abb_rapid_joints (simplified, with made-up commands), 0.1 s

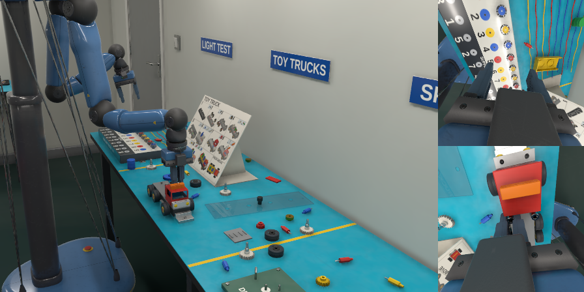R joints 56 5 96 0 -101 36, 300 -536 82, 0 0 -100, -100 2 0, 12. L joints 0 -15 142 0 -113 69, 350 215 226, 24 0 -97, 91 -36 23, 65. Torso joints 736. Base. Camera -191 -1847 668, 42 85 -31, 90 -44 1
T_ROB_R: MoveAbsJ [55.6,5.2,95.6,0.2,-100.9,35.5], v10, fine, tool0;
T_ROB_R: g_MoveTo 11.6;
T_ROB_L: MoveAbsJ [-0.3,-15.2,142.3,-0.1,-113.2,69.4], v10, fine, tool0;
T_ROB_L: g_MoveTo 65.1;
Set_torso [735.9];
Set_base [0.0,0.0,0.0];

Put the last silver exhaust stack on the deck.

T_ROB_R: MoveAbsJ [55.6,5.0,95.7,0.2,-100.9,35.5], v10, fine, tool0;
T_ROB_R: g_MoveTo 26.6;
Set_base [-0.1,0.2,0.0];
